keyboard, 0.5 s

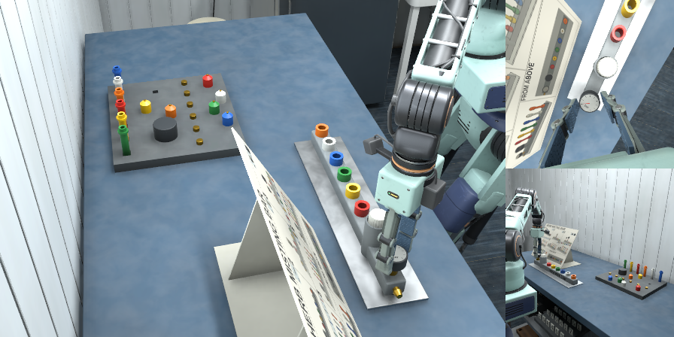R 230 745 717, -1 100 -1, 65 1 76, 52. Base. Camera 834, 0 62 78, 100 1 0

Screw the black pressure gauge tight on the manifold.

> q36 x13
